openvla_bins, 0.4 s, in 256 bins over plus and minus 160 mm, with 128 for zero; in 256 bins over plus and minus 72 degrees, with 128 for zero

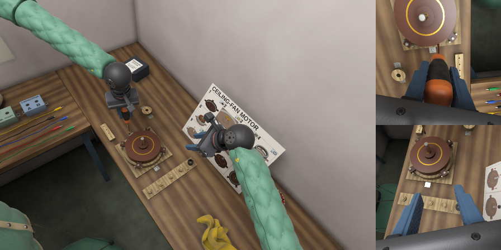R 19 60 811, -63 10 77, 53 -68 51, 46. L -250 -43 898, -11 56 82, -94 20 -26, 29. Base. Camera 1801, 10 -56 -82

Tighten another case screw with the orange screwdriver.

128 128 128 128 128 128 108 141 120 135 137 81 59 44 128 128 128
